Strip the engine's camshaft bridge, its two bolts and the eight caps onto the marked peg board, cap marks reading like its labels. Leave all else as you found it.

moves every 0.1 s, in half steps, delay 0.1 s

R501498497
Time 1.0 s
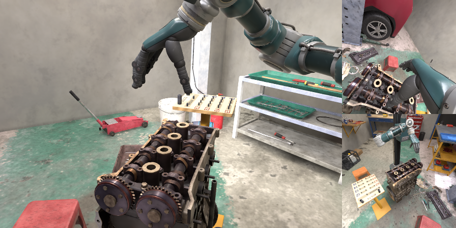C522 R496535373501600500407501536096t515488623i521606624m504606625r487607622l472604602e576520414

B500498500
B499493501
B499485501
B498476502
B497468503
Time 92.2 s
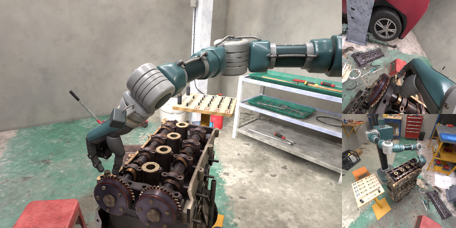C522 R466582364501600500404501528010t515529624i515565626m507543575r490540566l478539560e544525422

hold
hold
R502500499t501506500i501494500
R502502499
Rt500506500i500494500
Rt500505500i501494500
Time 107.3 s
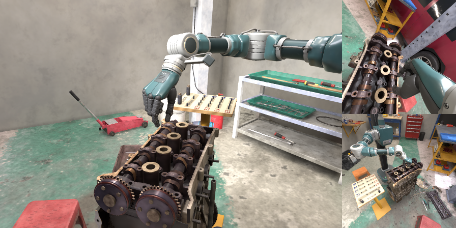C522 R495569403499600501440500420016t515525624i515568625m506544574r490541566l478539560e577523471

R472502362499466498500
R474508365500470500500e420508407
R474516365498472501500e429508403
R478528382498480501500
R482542406500488500500
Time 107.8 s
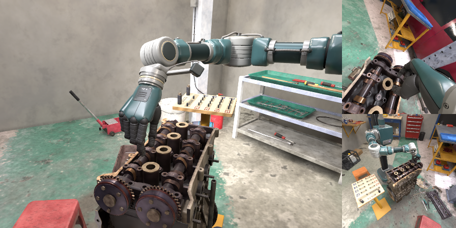C522 R488571368501600500465500406016t515525624i515568625m506544574r490541566l478539560e555525448

R490544439500496500500
R495536467
R499524488
hold
hold
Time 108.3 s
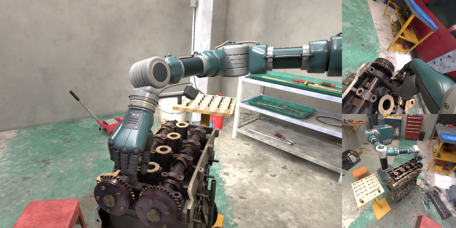C522 R485580357501600500468500405016t515525624i515568625m506544574r490541566l478539560e549530436

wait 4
R502500499
hold
R500502500
hold
R502500499
hold
hold
R504508499
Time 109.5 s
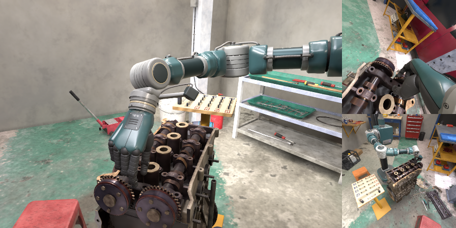C522 R485581357501600500468500405016t515525624i515568625m506544574r490541566l478539560e549531437

R508518502
R507522500
R503520501
R502518499
R502514499
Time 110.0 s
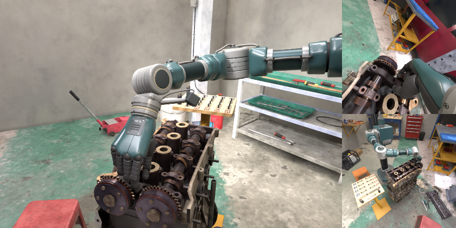C522 R486584357501600500468500405016t515525624i515568625m506544574r490541566l478539560e550533437

R501508497
R501502497
hold
hold
Rt500505500i500496500
hold
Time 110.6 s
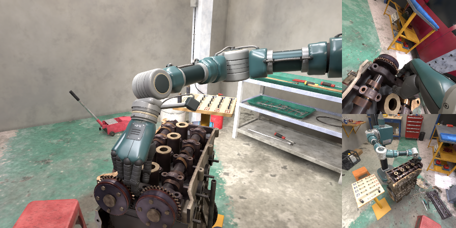C522 R486586357501600500468500405016t515525624i515568625m506544574r490541566l478539560e550534437

Rt500505500i500496500
Rt500504500i500496500
Rt500504500i499500500
Rt500502499i500498499
Rt500506498i501493498m500500499r500500498l501500499
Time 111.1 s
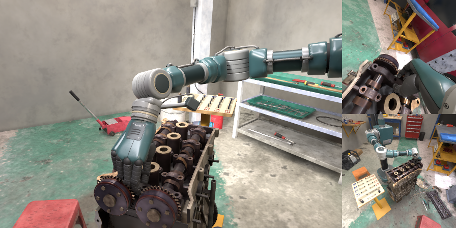C522 R486586357501600500468500405009t515531625i515565625m506544574r490541566l478539560e550534437

Rt501510497i502488497m500500497r500500497l501500497
Rt501512496i502487496
Rm500500497r500500497l501500497
Rm500500497r500500497l501501497
Rm500500497
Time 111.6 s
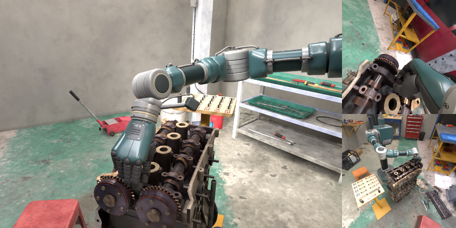C522 R486587357501600500468500405007t515531624i515563625m507544571r490540563l479539556e550534437

Rt501512497m500500497r500500497l500500498
R502494499m500500497l500500498
R502484499
R502466499i502488497m500500497r500501497l500501498e496476501
R502448499
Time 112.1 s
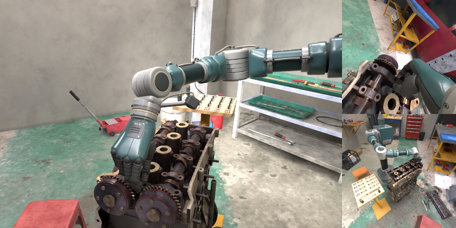C522 R486585357501600500468500405007t515531624i515563625m507544566r490540559l479540553e550534437

R503434508m500500497
R509424523
R515428555500506500500m500501498r499501499l500501499
R525444590500516500500e542468576
R532466618500528500500e565478599
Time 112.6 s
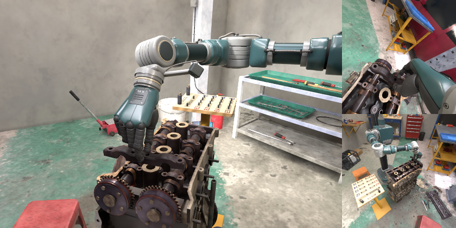C522 R488568365501600500466500406008t515531624i516563625m507545563r490542557l478541551e552525443

R535480631500538500500e577480603
R535492631502544499500
R533496627502546499500
R533498623503548501500
R533498620503550501500e593490565
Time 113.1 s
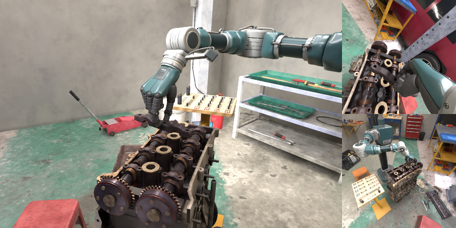C522 R497565399501600500434501425008t515531624i516563625m507545562r490542556l478541551e572520467

R533498616502550499500e586486553
R530498612502548499500
R529498611502548499500
R529498611503548501500
R530498612503550501500
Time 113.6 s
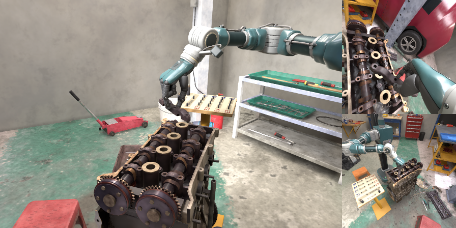C522 R506565432501600501407501464008t515531624i516563625m507545562r490542556l478541551e599519482

R531498614503550501500e572496521
R532498618500548500500e569494516
R533498623500548500500
R535500626502548499500
R534498629503546501500
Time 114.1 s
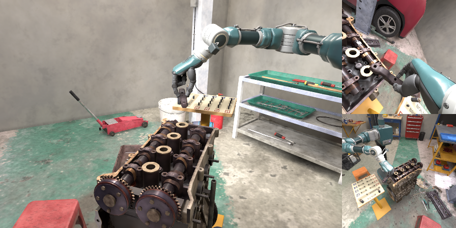C522 R513565460502600501400501503008t515531624i516563625m507545562r490542556l478541551e614518486

R534500629503540501500
R535504631502532499500
R536510628502522499500e539502500
R534520622e530500499
R528530602
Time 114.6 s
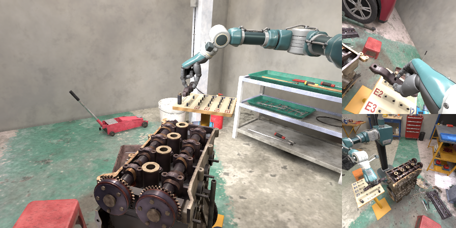C522 R522567494503600501405502532008t515531624i516563625m507545562r490542556l478541551e626520487

R521538573
R512538543
R508532519
R503520505
hold
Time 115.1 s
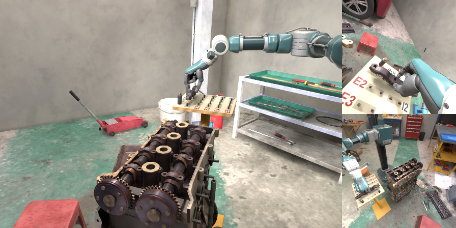C522 R526577509502600502405502532008t515531624i516563625m507545562r490542556l478541551e630521487

hold
hold
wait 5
R499496496
hold
hold
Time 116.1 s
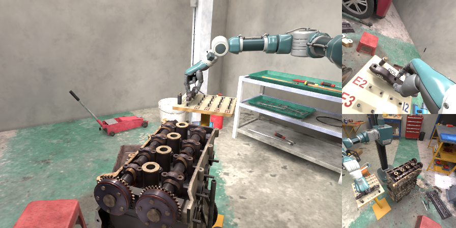C522 R526577509502600502405502532008t515531624i516563625m507545562r490542556l478541551e629522487

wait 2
R501500497500498500500
R499502496500496500500
R499504496500496500500
R499502496500496500500
R501504497500500500500
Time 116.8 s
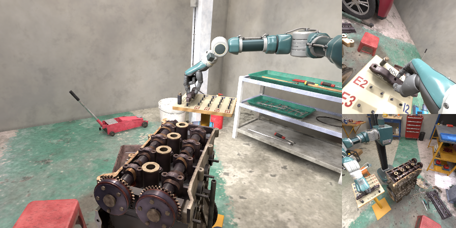C522 R526578509502600502405502530008t515531624i516563625m507545562r490542556l478541551e629522487

R501504497501504502500
R503506498501506502500
R504504499500506500500
R503506501500506500500
R500506500500506500500
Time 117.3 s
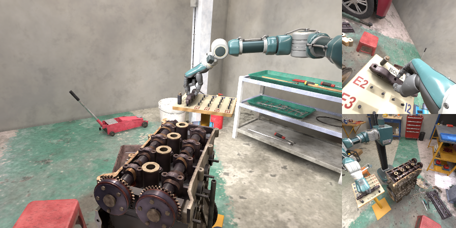C522 R526580509502600502405501532008t515531624i516563625m507545562r490542556l478541551e629522487

R502506499502506499500t502512497r500501499
R502506499500506500500
R502506499500500500500
R502506499498496501500
R501506497497494502500
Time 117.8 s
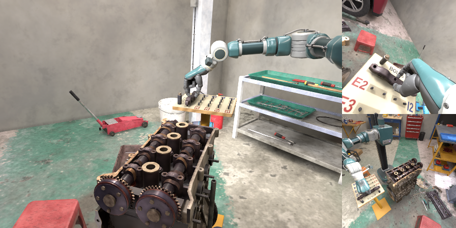C522 R526582509502600502407502536008t515531624i516563625m507545562r490543556l478541551e629523487

R501504497497494502500
R501500497
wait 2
R501500497t501506498i501494498
Rt500499500i500499500
Ri500501500
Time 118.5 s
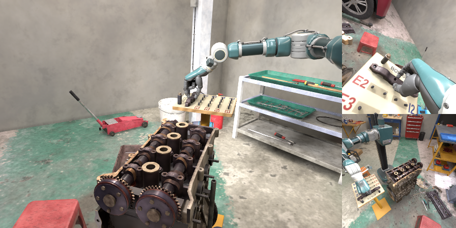C522 R526584509501600500405501532009t516531624i516563625m507545562r490543556l478541551e629523487

Rt500499500i500502500
Rt500498500i500502500
Ri500502500
hold
Rt500499500m500499505r500500503l500500503
Rm500498507r500499504l500499503
Rm500499508r500498507l501498506
Rm500500503r500499504l500499503
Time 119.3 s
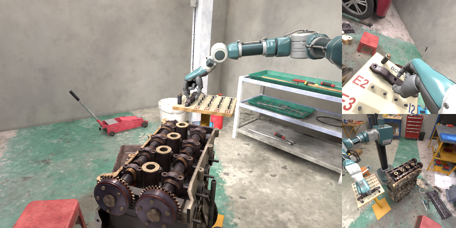C522 R526584509501600500405501532013t515527624i516567625m507543568r490542559l478541553e629523487

Ri499500500m499500502r500501504
Rm499500502r500500502l500500502
R503488498r500500502
R503472498m500500502
R499458484500496500500m500500502r500499501l501500502
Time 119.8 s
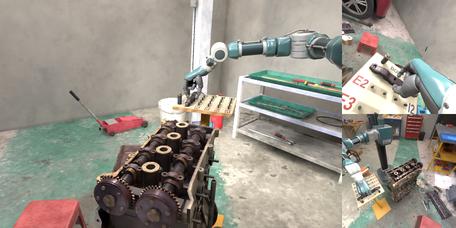C522 R526581509501600500405501532013t515527624i515567626m506543572r490541564l478540558e629523487

R493450461500490500500m500500502r500499501
R488454429500480500500
R481466394500470500500r500500501
R476480372500462500500l500499500e482494502
R474488363500458500500e475494502
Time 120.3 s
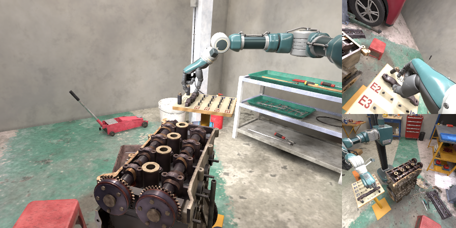C522 R523572492501600500401501516013t515527624i515567626m506543574r490540566l479540559e629522487

R476494362500456500500e467498501
R476496362500452500500e458502499
R476498362497450499500e447502497
R476498362497448499500e438502494
R476500362500448500500e429500492
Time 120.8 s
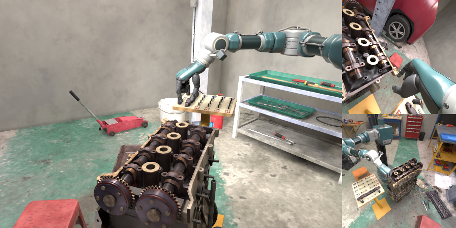C522 R516571457501600500403501475013t515527624i515567626m506543574r490540566l478539559e619521486

R474498363500446500500e421500486
R474498363498446501500e416502480
R474498363498448501500
R476498362498450501500
R476498362500450500500
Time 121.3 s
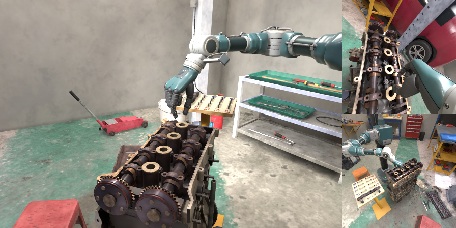C522 R509571422501600500426501433013t515527624i515567626m506543574r490540566l478539559e598521482

R476498362500452500500e401506446
R474500363500456500500e402504438
R476506364498460501500e407510430
R477514366498464501500e411514423
R480522381498472501500
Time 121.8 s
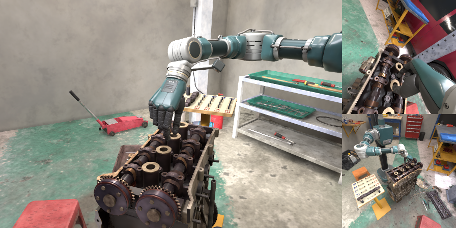C522 R502572387501600500458500409013t515527624i515567626m506543574r490540566l478539559e572523467

R484534402500484500500
R489540435500492500500
R495536465
R499524488
hold
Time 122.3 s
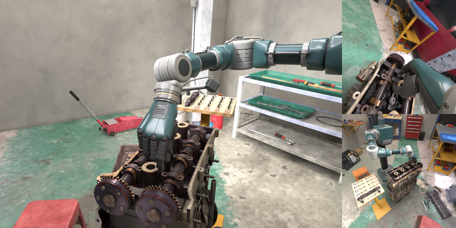C522 R499580369501600500469500405013t515527624i515567626m506543574r490540566l478539559e558528452

hold
R501498497
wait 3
R501510497501502502500
R499520498
R501524497
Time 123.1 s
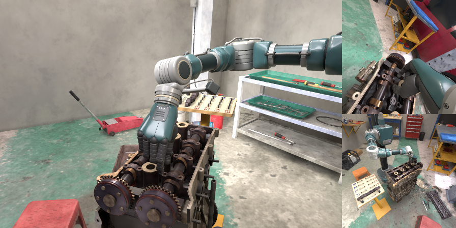C522 R499581369501600500468500405013t515527624i515567626m506543574r490540566l478539559e558529452

R501522497
R501520497
R502516499
hold
R502502499
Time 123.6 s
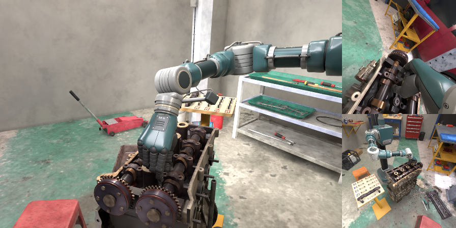C522 R498587369500600500468500405013t515527624i515567626m506543574r490540566l478539559e559532452

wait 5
R502500499
hold
hold
Rt499505500i500494500
hold
Rt500505500i501494500
Rt500505500i501494500
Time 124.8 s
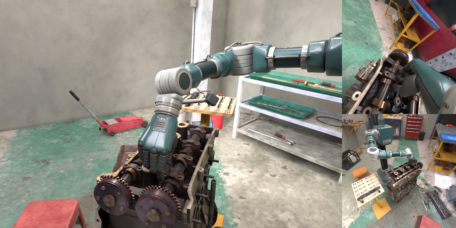C522 R499587369500600500468500405006t515531624i515563626m506543574r490540566l478539559e559532452

Ri501494500
Rt501505498i501494498
Rt502515495i503485494m500500498r500500497l501501498
Rt503524490i504477489m500500497
Rt503525490i504476489m500500497r500500497l501501497
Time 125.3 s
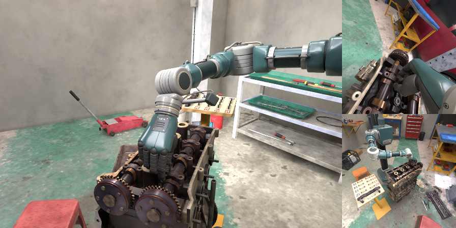C522 R498587369500600500468500405003t515533624i517559625m506543573r490540565l479539558e559532452

Rt503525490m500500497r500500497
Rm500500497l500500498
Rt503525490m500500497r500500497l500500498
Rm500500497r500500497l500500498
R501494497
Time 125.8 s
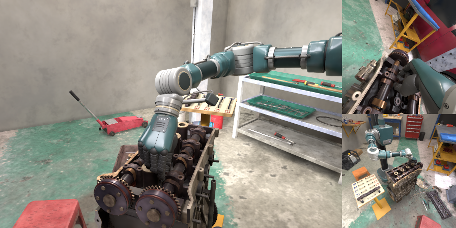C522 R499587369500600500468500405002t515534624i516559625m506544568r490540560l479540555e559532452

R501484497m500500497r500501497l500501498e497484499
R501464502500502500500
R504444507500504500500m500500497l500501498
R511440534500512500500
R521450570500522500500m500501498r500501499l500501499
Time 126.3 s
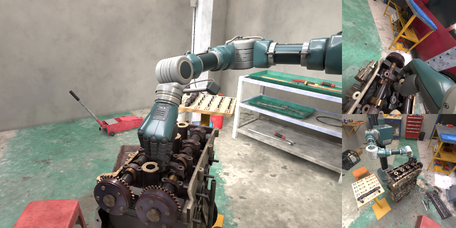C522 R499579370500600500466500406003t515534624i516559625m506544564r490541557l478541552e559528453

R529464606497532499500
R535478623497538499500e593480587
R537490630497544499500r499501499
R537496630497548499500
R537500630496550498500
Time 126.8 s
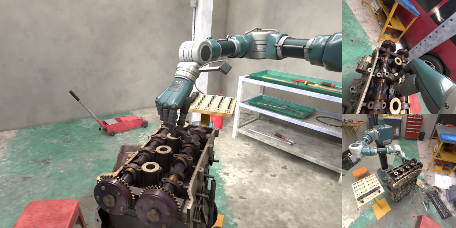C522 R507573399500600498437498422003t515534624i516559625m506545563r490542556l478542551e579522472

R538500631498552497500e612494552
R538500631498554497500e610490541
R537498630499556498500e606492532
R535500631497556499500e605498523
R537500632497554499500
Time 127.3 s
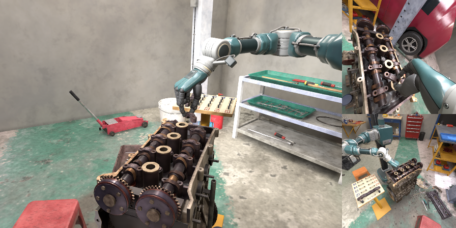C522 R517573433500600495408497460003t515534624i516559625m506545563r489543556l478542551e608521485

R537500632497552499500
R537498630499552498500
R537500630499550498500
R538500631499548498500
R537502630499542498500
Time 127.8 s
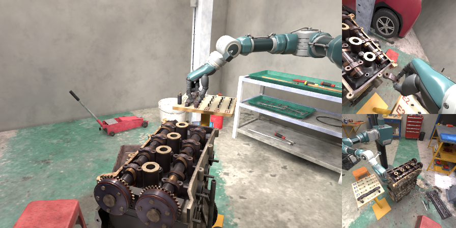C522 R526573468497600493400498506003t515534624i516559625m506545563r489543556l478542551e631521487

R536504628497538499500
R534510617499530498500
R529514599500518500500
R521518570502508499500
R513520540
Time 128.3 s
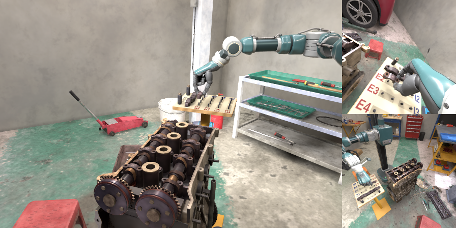C522 R534576498496600492405499532003t515534624i516559625m506545563r489543556l478542551e641522485

R504516517
R502508503
R502500499501500502500
hold
hold
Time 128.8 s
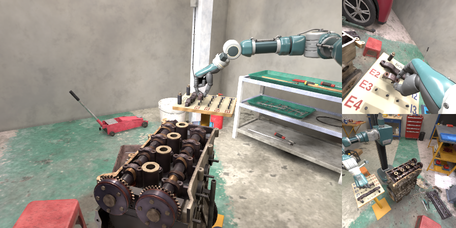C522 R535579502496600492405499532003t515534624i516559625m506545563r489543556l478542551e642522485

hold
R499500496502502499500
R497504495503504498500
R497508495506504498500
R499510496
R501510494
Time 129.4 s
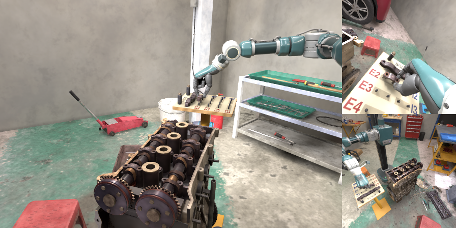C522 R535580502497600495406499534003t515534624i516559625m506545563r489543556l478542551e641522486

R502510496
R501510497
R502510499
R501510497
R501510497
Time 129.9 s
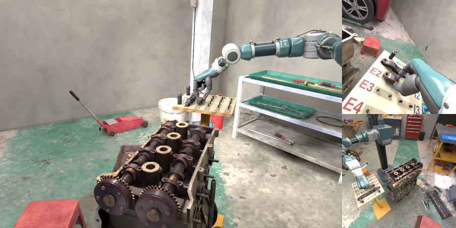C522 R535583502497600495406499534003t515534624i516559625m506545563r489543556l478542551e640523486

R501508497
hold
hold
hold
Rt502514495i502487495
Rt500501500i500499500
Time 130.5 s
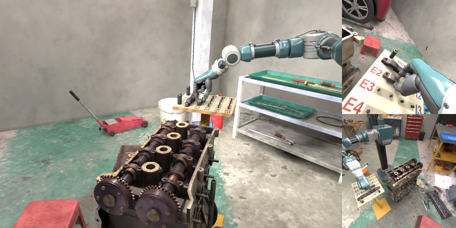C522 R535585502497600495406499534003t515534624i516559625m506545563r489543556l478542551e640523486

Rt500499500i500501500
Rt500498500i500501500
Rt500498500i500501500
Rt500498500i499502500
Rt500495500i499505500m500500502r500498502l500499501
Rm500500504r500498506l501498505
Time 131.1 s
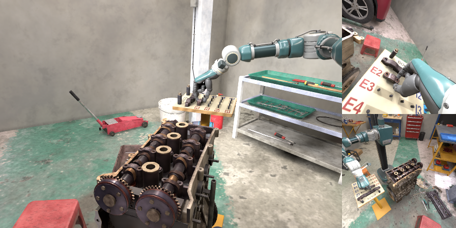C522 R535585502497600495406499534010t514529624i515563626m506545563r490542556l478542551e640523486

Rt501497500i500503500m500497506r500500505l500499503
Rm500499507r500500503l501499505
Rm500501504r500500502l501499504
Rm500501504r500500502
Rr500500502l500500502
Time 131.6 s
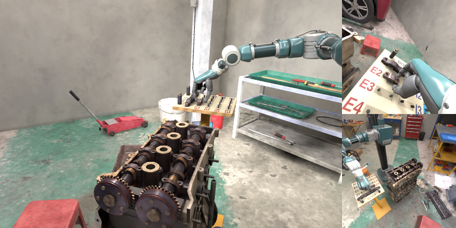C522 R535585502497600495406499534014t515526624i515567626m506544571r490541562l479539558e640523486

Rm500500503r500500502l500500501
Rm500500502r500500502
R501492497
R501476497r500500501
R500460490500496500500r500499501
R496448473500488500500
